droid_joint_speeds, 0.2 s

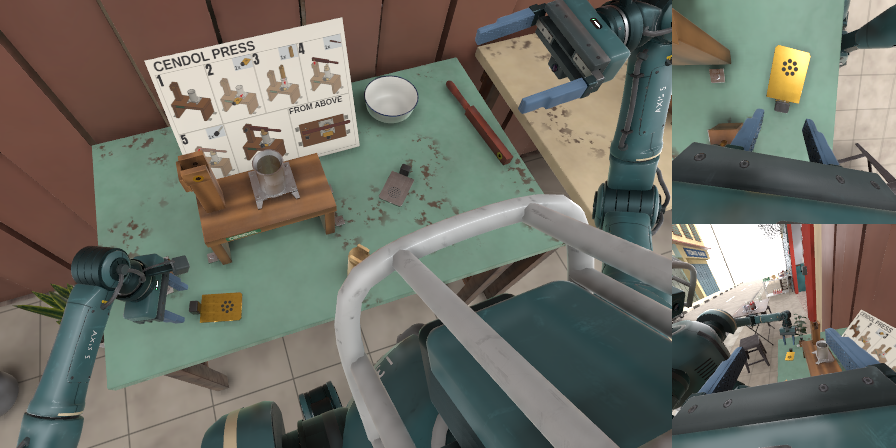R joints 56 44 -1 99 -51 90 -30, 403 -216 478, 2 99 -14, 100 -2 4, 110. L joints 27 63 -27 106 -100 96 -77, 396 342 70, -6 -20 -98, -96 26 0, 55. Torso joints 342. Base. Camera 89 117 848, 43 -14 -89, -32 -95 0

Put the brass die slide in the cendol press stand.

[0.00, 0.00, 0.00, 0.00, 0.00, 0.00, 0.00, 0.00, -0.07, -0.11, -0.10, -0.02, -0.16, -0.13, 0.05, 0.59, 0.000, 0.000, 0.000, 0.00]
